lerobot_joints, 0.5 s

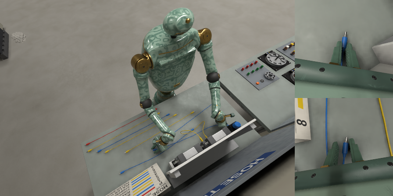R joints 22 11 -12 72 12 -111 129, 462 -392 16, 5 -62 -79, -100 -7 -1, 26. L joints 42 7 -51 53 23 -92 120, 571 218 16, 39 48 -79, 77 -64 0, 11. Torso joints 469. Base. Camera 629 -458 1132, -47 18 -86, 47 88 -6
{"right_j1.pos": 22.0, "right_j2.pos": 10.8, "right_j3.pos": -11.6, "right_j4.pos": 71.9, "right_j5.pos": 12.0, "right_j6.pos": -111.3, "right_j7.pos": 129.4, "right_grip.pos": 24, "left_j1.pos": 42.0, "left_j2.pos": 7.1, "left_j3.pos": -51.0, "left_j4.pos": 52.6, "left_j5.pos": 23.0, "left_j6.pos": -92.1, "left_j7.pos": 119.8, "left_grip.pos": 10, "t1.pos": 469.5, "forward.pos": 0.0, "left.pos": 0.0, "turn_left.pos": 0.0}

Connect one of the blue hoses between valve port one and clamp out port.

{"right_j1.pos": 22.1, "right_j2.pos": 9.5, "right_j3.pos": -11.8, "right_j4.pos": 71.7, "right_j5.pos": 11.3, "right_j6.pos": -112.0, "right_j7.pos": 130.1, "right_grip.pos": 24, "left_j1.pos": 42.2, "left_j2.pos": 7.0, "left_j3.pos": -51.0, "left_j4.pos": 52.3, "left_j5.pos": 23.1, "left_j6.pos": -91.8, "left_j7.pos": 119.6, "left_grip.pos": 0, "t1.pos": 469.4, "forward.pos": 0.1, "left.pos": 0.0, "turn_left.pos": 0.0}
